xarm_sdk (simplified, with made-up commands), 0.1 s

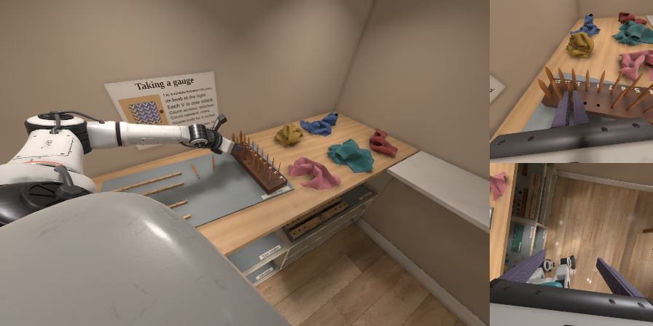R 274 -280 331, 15 3 -99, -29 -95 -8, 128. L 567 490 100, 77 4 -63, 5 -100 -1, 9. Base. Head 42 41. Camera 132 57 545, 56 51 -66, 67 -74 0
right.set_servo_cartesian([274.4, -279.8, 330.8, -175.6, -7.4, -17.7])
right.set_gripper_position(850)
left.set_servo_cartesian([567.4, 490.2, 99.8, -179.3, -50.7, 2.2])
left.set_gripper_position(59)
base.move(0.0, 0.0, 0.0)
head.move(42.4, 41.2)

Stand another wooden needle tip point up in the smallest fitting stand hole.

right.set_servo_cartesian([274.6, -280.1, 331.0, -175.5, -7.4, -17.7])
left.set_servo_cartesian([566.5, 490.8, 95.0, -179.2, -50.6, 2.2])
left.set_gripper_position(132)
head.move(42.3, 41.2)
